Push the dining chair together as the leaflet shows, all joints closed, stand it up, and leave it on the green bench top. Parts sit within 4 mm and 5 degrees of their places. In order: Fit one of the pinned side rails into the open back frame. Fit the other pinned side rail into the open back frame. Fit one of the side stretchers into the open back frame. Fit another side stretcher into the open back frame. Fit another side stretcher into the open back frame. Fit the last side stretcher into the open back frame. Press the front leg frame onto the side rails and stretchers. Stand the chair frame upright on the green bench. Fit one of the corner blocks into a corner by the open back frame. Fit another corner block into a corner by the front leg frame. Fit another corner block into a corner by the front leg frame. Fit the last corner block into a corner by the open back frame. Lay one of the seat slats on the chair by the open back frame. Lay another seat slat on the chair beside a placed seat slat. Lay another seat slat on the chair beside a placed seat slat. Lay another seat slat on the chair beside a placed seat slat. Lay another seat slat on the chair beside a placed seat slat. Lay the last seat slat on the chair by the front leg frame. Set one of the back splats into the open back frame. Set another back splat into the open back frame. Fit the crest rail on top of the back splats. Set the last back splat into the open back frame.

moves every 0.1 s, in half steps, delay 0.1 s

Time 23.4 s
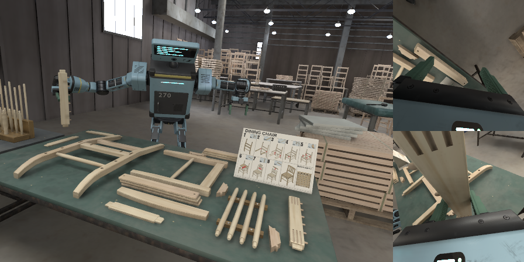C516 R289578645557548433424500435050e317561727 L587584690500600500598500519110e596540772

B459484576
B458484578
B459484577
B461485573
B464486568
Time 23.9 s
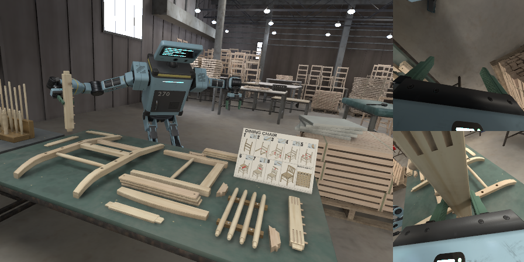C516 R310578622574548452446500416050e314561709 L584584749500600499589500546110e569540830

B468488560
B472490552
B478492541
B484495529
B491497517
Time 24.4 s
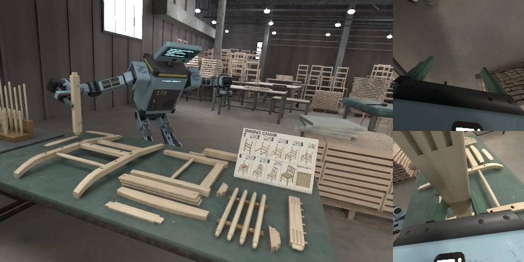C516 R328578610582548468463500407050e315561697 L571583788500600499578500562110e545540862

hold
hold
hold
hold
hold
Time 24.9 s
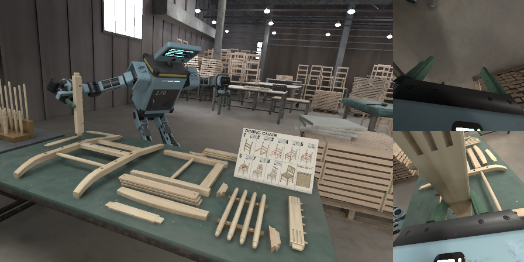C516 R330578608582548469465500406050e315561696 L570584791500600500577500564110e543540863

R501518503
R500532504
R498526504
R499508502
hold
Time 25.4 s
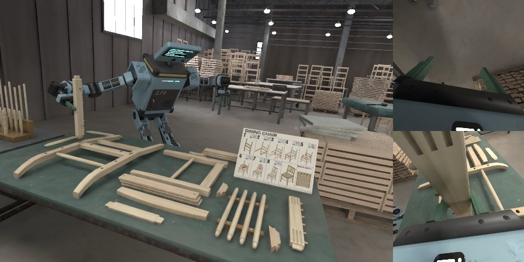C516 R330583609582548469465500406050e316563697 L570584791500600500577500564110e543540863

hold
R500498500502498501500
R502502501
R506506501503498503500
R504508500
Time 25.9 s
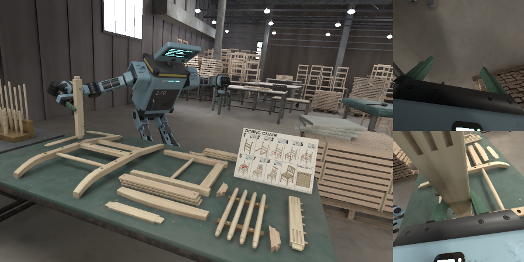C516 R331584609582549471466501406050e316563696 L570584791500600500577500564110e543540863

R503508499
R500510500
R499510502
R499510502
R500510500
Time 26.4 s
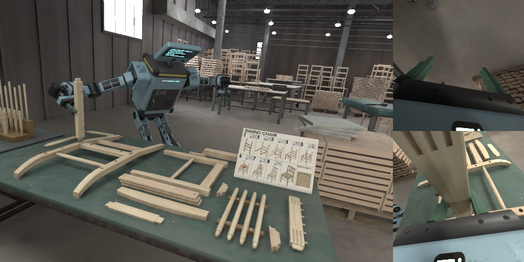C516 R331587609582550471466501406050e316564696 L570584791500600500577500564110e543540863

R500510500
R500508500
R500506500
R500506500
R500506500
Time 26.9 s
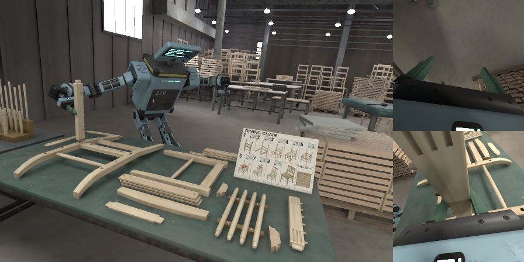C516 R331589609582550471466501406050e316564696 L570584791500600500577500564110e543540863

R500506500
R500508500
R499510502
R499510502
R500510500
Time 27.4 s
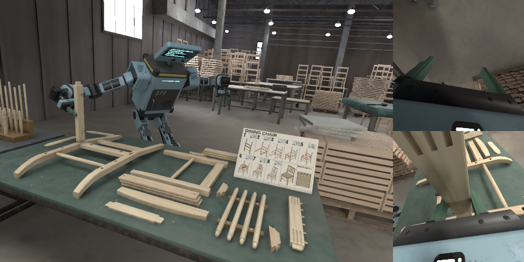C516 R331592609582550471466501406050e317565696 L570584791500600500577500564110e543540863

R500510500
R500508500
R500504500
hold
hold
R500500500
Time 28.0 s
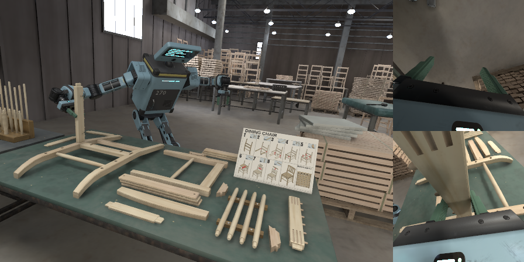C516 R331593609582550471466501406050e317566696 L570584791500600500577500564110e543540863

hold
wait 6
R500498500500500500518 L501500503498500499470
R500500500 L504496521494496493500
L507492544488492486500
L513482556485488480500
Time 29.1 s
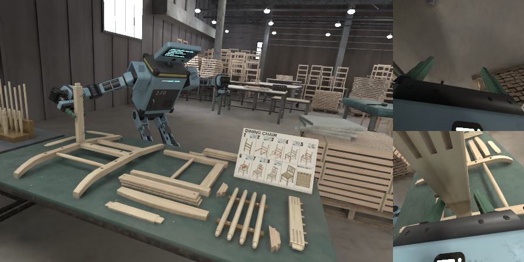C516 R331593609582550471466501406068e317566696 L571583796505600495575499566110e537543868

L522472560485484480500
R493498501 L534460563485482480500
R485494504 L541452566484482482500
R472484510 L549444564483482484500e461518516
R459476515 L554440562487482486500
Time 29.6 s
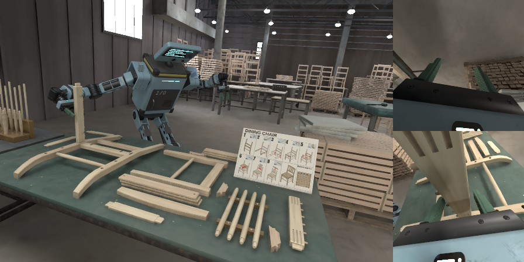C516 R328592610582550471466501406068e316565696 L581571812524595482564499577080e522552876

R452472516 L557438559488482486500
R454472515 L562436557490482487500
R472482510 L565440556491482490500
L567440557492480492500
L570446556494478493500
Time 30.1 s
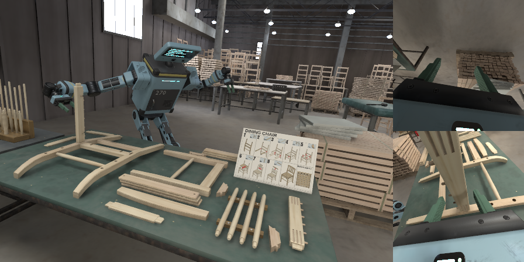C516 R319586614582550471466501406068e315560695 L597555828537590478549501587080e525551874

L571450557494478493500
L573458558496478494500
L576464561499476493500e535468485
L580482563502472494500e530470485
L578500562503472497500e529474484
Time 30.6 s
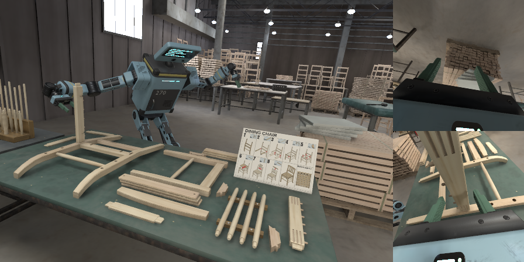C516 R319586614582550471466501406068e315560694 L617544844545588484529502596080e534544870

L571520559503476499500
L558538553504484500500
L546550544
L534550532503496499500
L520534519501498498500
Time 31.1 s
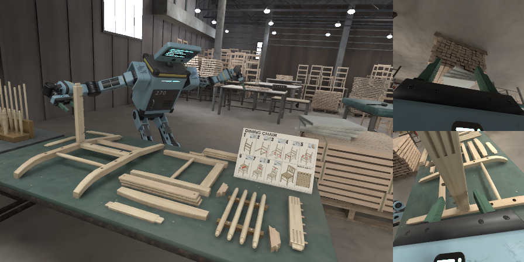C516 R319586614582550471466501406068e315561694 L632554857547588492517500599080e538541867

hold
hold
hold
hold
hold
hold
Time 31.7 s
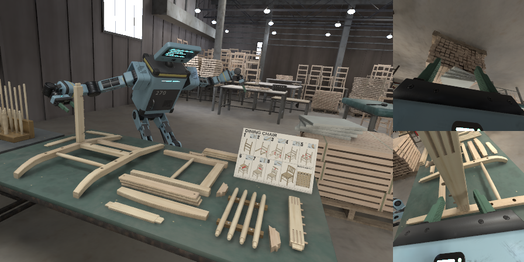C516 R319586614582550471466501406068e315561695 L633555858547588492517500599080e538542868

hold
B502502496
B505506489
B508511482
B512515475
